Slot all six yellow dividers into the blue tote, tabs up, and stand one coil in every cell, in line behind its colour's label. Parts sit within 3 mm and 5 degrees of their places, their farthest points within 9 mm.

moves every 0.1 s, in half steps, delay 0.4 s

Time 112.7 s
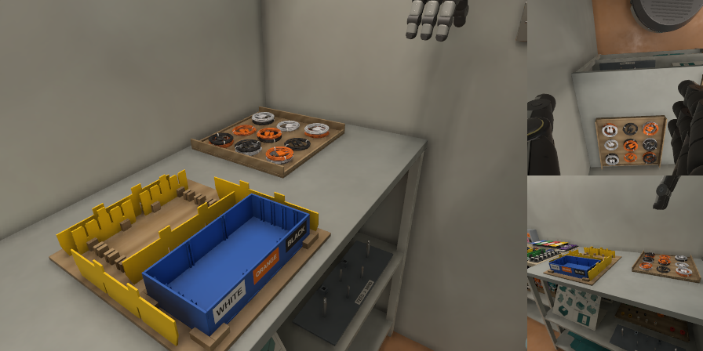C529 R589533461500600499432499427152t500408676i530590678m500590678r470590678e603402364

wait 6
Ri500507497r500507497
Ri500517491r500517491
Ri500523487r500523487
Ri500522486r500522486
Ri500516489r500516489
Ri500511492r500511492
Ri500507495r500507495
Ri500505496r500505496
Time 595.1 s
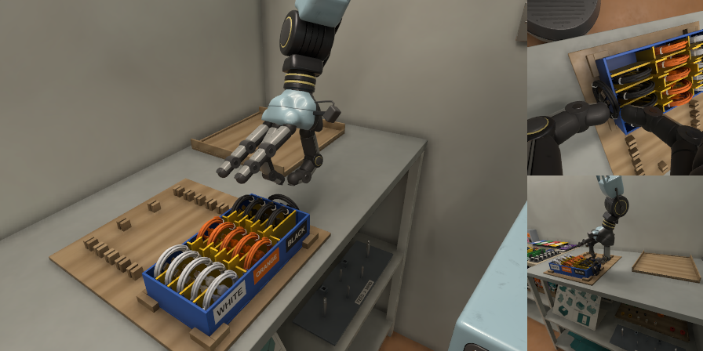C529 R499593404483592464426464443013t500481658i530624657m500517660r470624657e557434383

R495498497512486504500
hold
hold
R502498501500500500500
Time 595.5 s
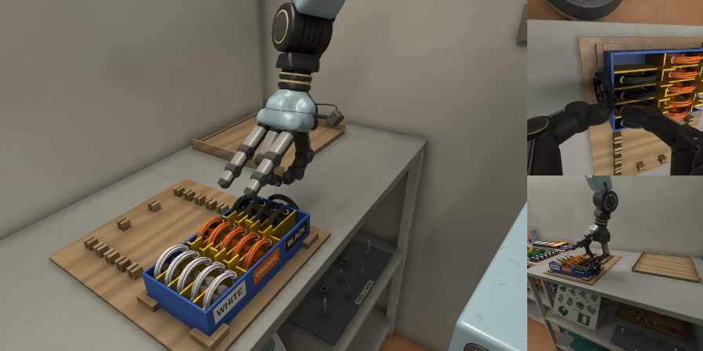C529 R498593403484596476440472425013t500481658i530624657m500517660r470624657e557430376

hold
R500500500
R500504500500498500500
R499510502503496499500
R501518503504492498500
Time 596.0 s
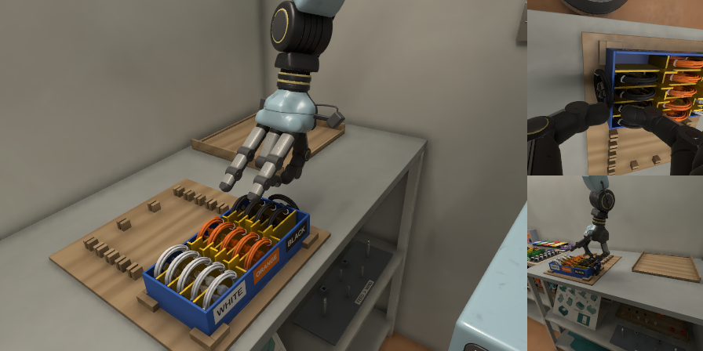C529 R498592403484596478443473422013t500481658i530624657m500517660r470624657e558429376

R501526503504490498500
R501528503
R502524501
R501518498
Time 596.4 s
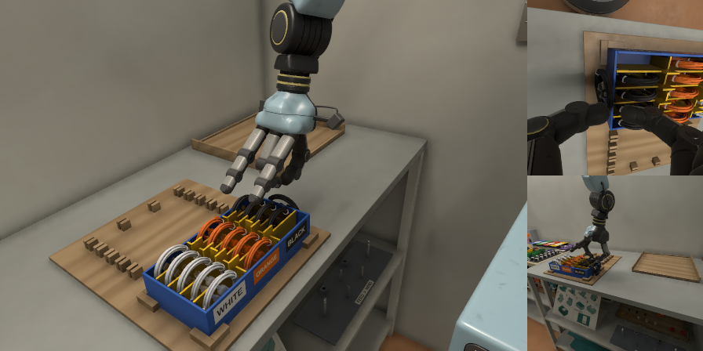C529 R498594403485597479445474420013t500481658i530624657m500517660r470624657e556430377

R499512497
R500506500
R500502500
hold
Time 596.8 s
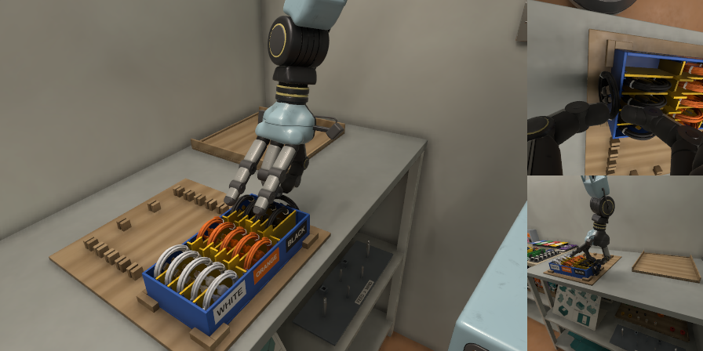C529 R498599403486597479447475419013t500481658i530624657m500517660r470624657e554433380

hold
Rt500504500m500496500
R500500500500498500500t500505500m500495500
Rm500495500
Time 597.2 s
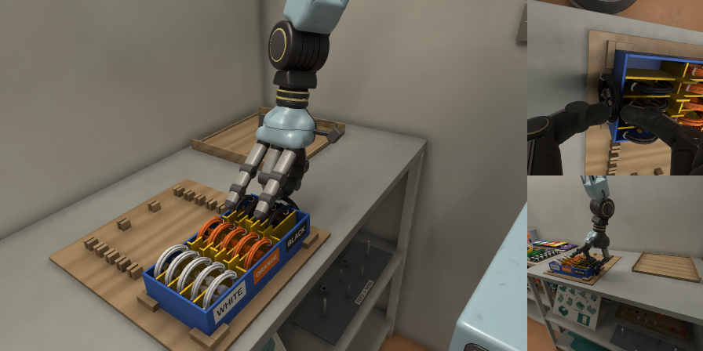C529 R498600403486597479447475419013t500481658i530624657m500517660r470624657e554433381

Rt500504500m500495500
Rt500500499m500497499
Rt500502498i500497503m500495497r500497502
R501496503i500495504m500495496r500496504
R502490504t500504498i500495505m500494497r500494505
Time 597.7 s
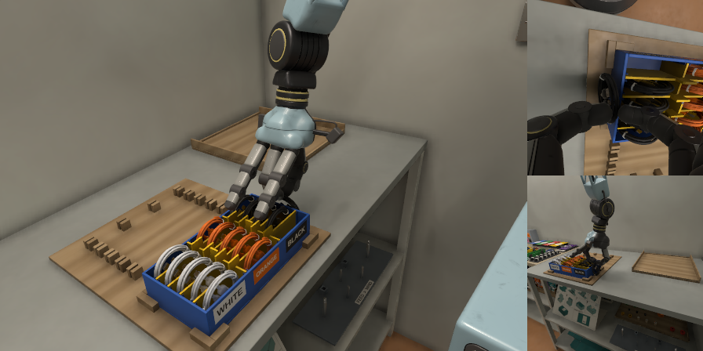C529 R498600403487597479448475418005t500485659i530624657m500514661r470624657e554433381

R505476506501500498500t500504498i500496504r500492506
R507460507i500494505m500493497
R507444507500502500500t500505497r500493505e518472457
R505434506500506500500i500496503m500492496r500492505e524468448
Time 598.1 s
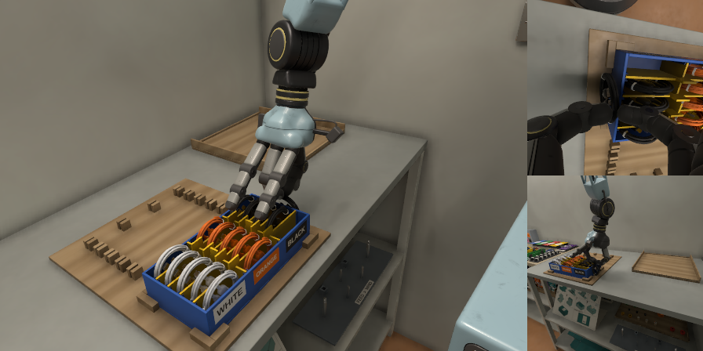C529 R498599403487597479448475418005t500485658i530620661m500512660r470621660e554433380

R503438499500516500500t500506497i500499501m500491496r500492505
R502452494498526499500m500490495r500492505
R504468491498534499500t500507496i500499500m500490494r500493504
R502476490500538500500t500508496i500498501m500489494r500493504
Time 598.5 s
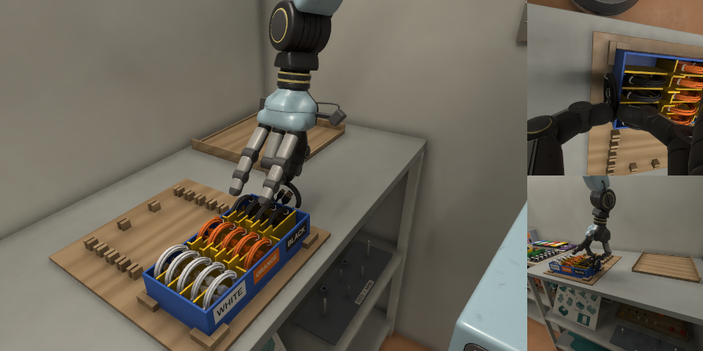C529 R499589405486597480446476419004t500485658i530613667m500512660r470612667e558428372

R503480485500540500500t500508495i500497502m500488493r500493504
R503480482500540500500i500493505r500494503
R502482480498538499500
R504484476498538499500i500495503r500496502
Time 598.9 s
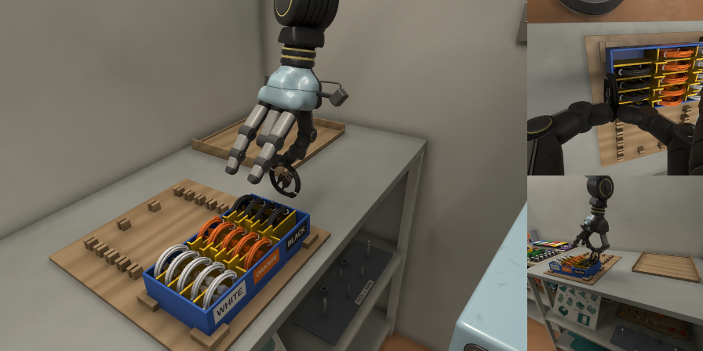C529 R500582404483597483430476433004t500485659i530611668m500512660r470603672e562423364

R504486476500538500500i500501499
R504488473500540500500i500502499
R502488472500538500500i500499500
R505492472500538500500
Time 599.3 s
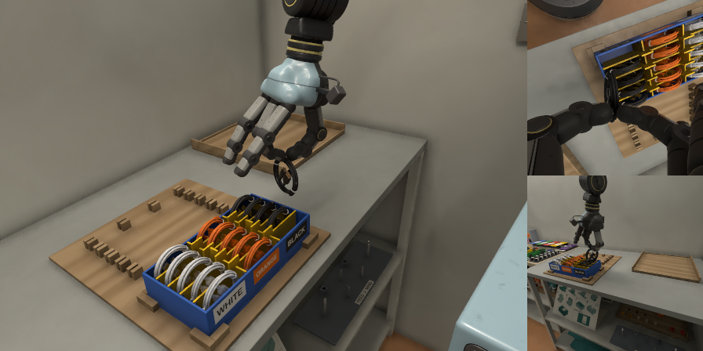C529 R500578400480597488414476455004t500485659i530605672m500512660r470597675e565420356

R505492472500538500500i500499501
R504494469500540500500i500496502
R503494471499540497500i500497502
R504496473501540498500i500502499
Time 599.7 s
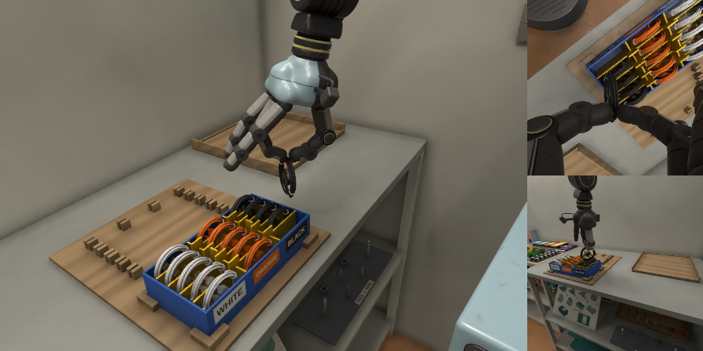C529 R501576394477597495405477480004t500485659i530604672m500512660r470595676e568417347

R503500475500538500500
R503502478500538500500
R502502480498538499500
R501502481500540500500
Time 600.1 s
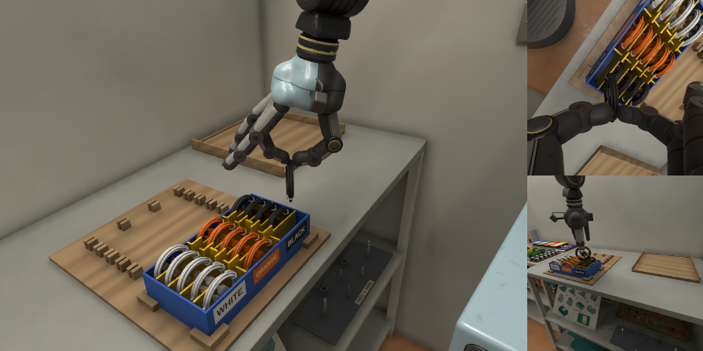C529 R502575389478597501403478507004t500485659i530599676m500512660r470595676e570415340

R501506484500540500500
R502508487500540500500
R500514490500534500500
R500520493500526500500
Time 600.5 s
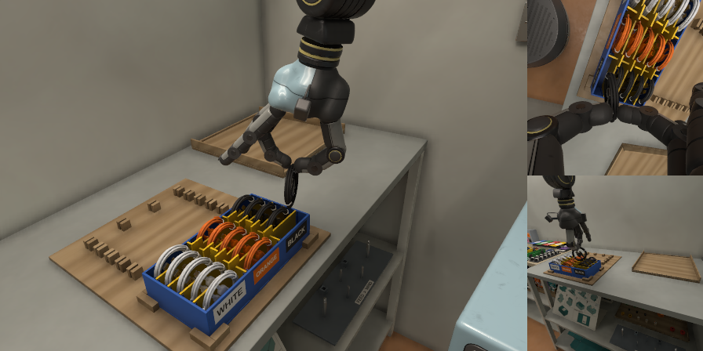C529 R502575385479597507409478534004t500485659i530606672m500512660r470595676e571415336

R501526496500516500500
R500526500
R500518500500502500500
hold
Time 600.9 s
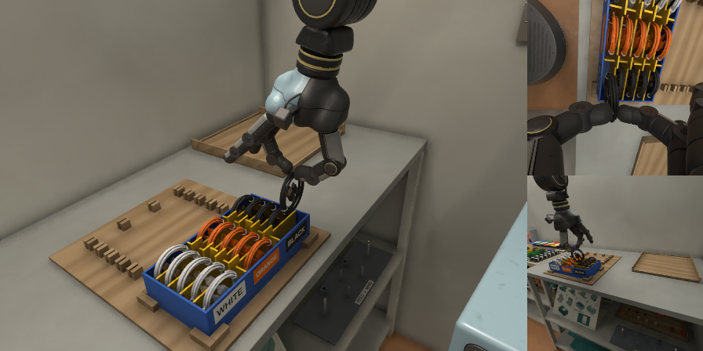C529 R503578383481597512419478554004t500485659i530606672m500512660r470595676e568415335

R501502498
hold
R500500500
R499500502
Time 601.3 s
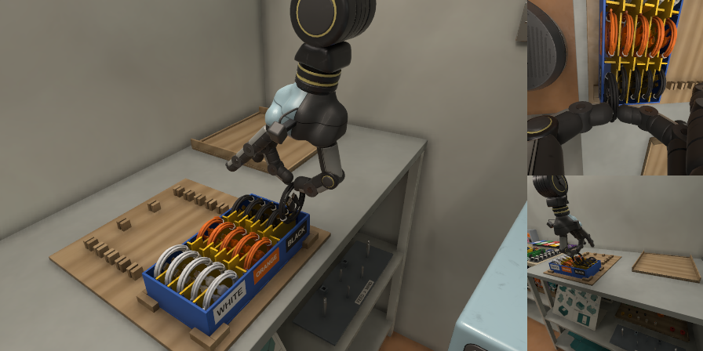C529 R503582383482597513421478557004t500485659i530606672m500512660r470595676e565416337

R494506505
R490512508500502500500
R490520508
R495524504
R499534502
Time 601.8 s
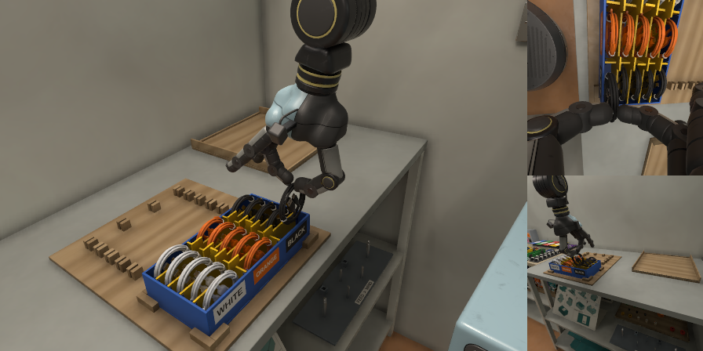C529 R502582383482597513421478557004t500485659i530606672m500512660r470595676e564416337

R502542501
R502548501
R502546501
R500538500
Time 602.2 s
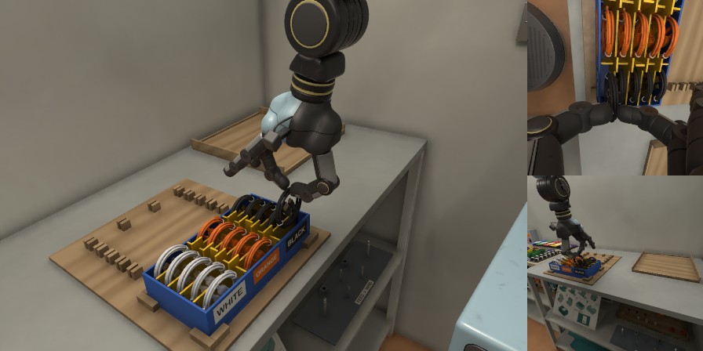C529 R501586384482598513422478558004t500485659i530606672m500512660r470595676e558418341

R500530500
R500522500
R500514500
hold
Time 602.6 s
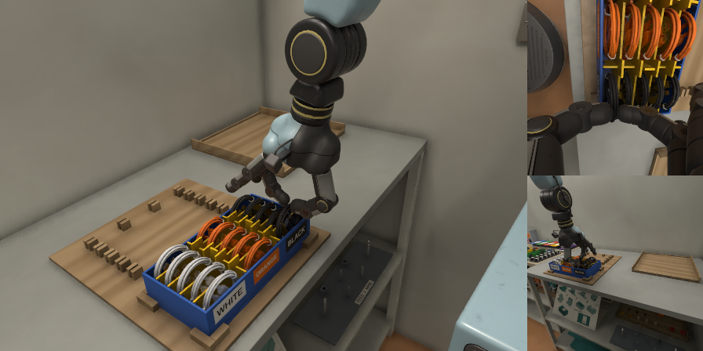C529 R501596384482598513421478558004t500485659i530606672m500512660r470595676e550422348

hold
hold
Rt500506497m500490495
Rt500502499i500501500m500496499
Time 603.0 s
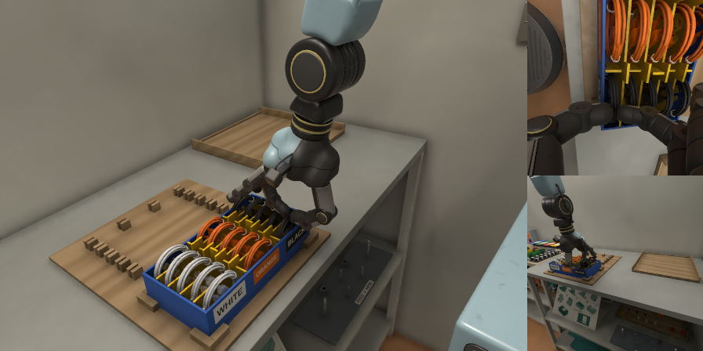C529 R501599384482597513422478558004t500485658i530606672m500513660r470595676e547423350

Rt500499500m500500501
Rm500501500
Rt500498500i500500501
Ri500498502m500501500
R500500500i500499501m500501500
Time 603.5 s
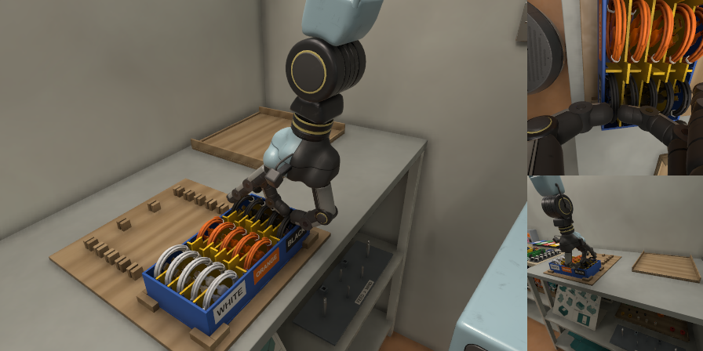C529 R501599384482597513422478558005t500485658i530606672m500513660r470595676e547423350

R500494500t500499500
R499486497
R497466493i500505496r500507497
R490450483498500499500t500499500i500509493m500502500r500517491
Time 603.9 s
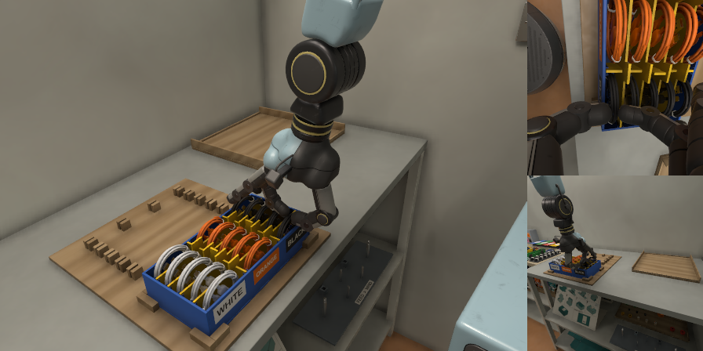C529 R501599384482597513422478558008t500483658i530604673m500514660r470595676e547424350

R474444465t500495500i500510493m500505500r500520488
R457448446498500496500t500492500i500514490m500508500r500520486e527482441
R444454430t500490500i500512491m500509500e523486453
R438454421t500493500i500508493m500507500r500510492e519490462
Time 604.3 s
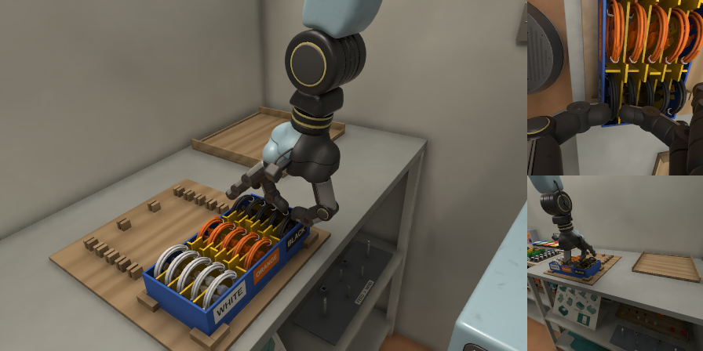C529 R500593382482598513422478558009t500483658i530608670m500515660r470602673e552421345

R433456414498500499500e512492462
R431458410497500498500i500503497
R436458417497500498500i500505496r500501499
R444454427497500498500
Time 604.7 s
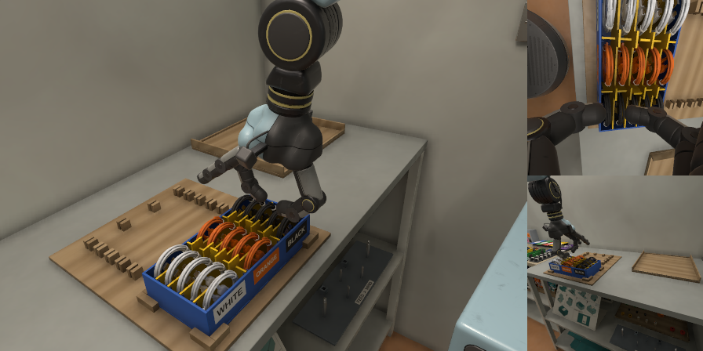C529 R490584370484598512421480558026t500474658i530622659m500524660r470621660e557417334

R462462449497498498500i500503497
R480482476
hold
hold
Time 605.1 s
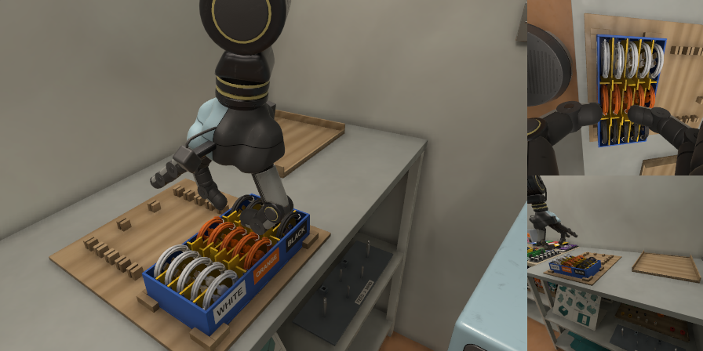C529 R477575353486598511421482559030t500472658i530624658m500525660r470624657e558416328

hold
hold
hold
hold
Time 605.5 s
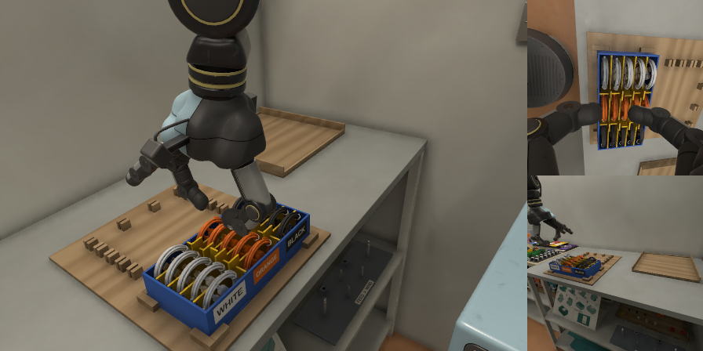C529 R475572350486599510420483558030t500472658i530625657m500525660r470624657e559416327

hold
hold
hold
hold
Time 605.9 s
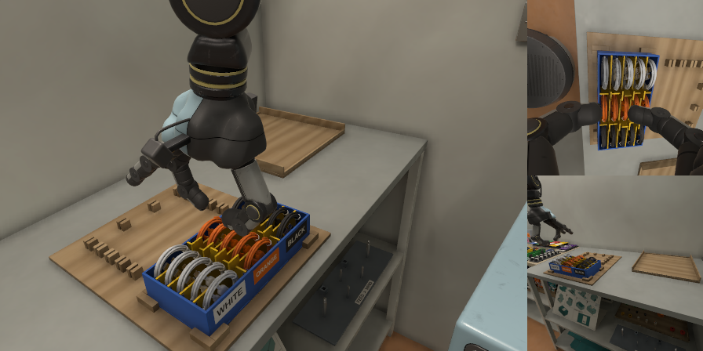C529 R475572350486599510420483558030t500472658i530625657m500525660r470624657e559416327

hold
hold
hold
hold
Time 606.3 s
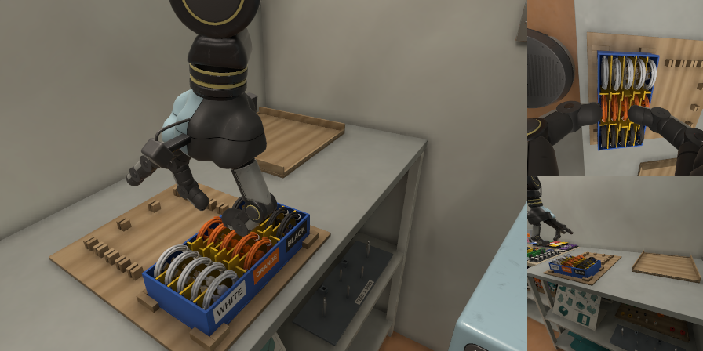C529 R475572350486599510420483558030t500472658i530625657m500525660r470624657e559416327

done
